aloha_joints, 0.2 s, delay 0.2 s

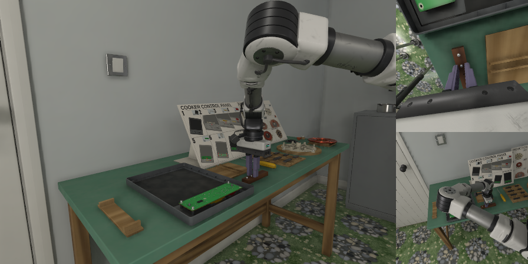R joints -30 105 112 118 86 64 -148, 626 -170 29, 0 0 -100, 90 -44 0, 14. Torso joints 606. Base. Camera 529 595 299, 36 -92 -16, -93 -37 -2
[-0.528, 1.834, 1.950, 2.064, 1.500, 1.121, -2.583, 0.13, 0.606, 0.000, 0.000, 0.000]

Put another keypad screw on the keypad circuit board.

[-0.530, 1.838, 1.945, 2.066, 1.495, 1.124, -2.582, 0.00, 0.606, 0.000, 0.000, 0.000]
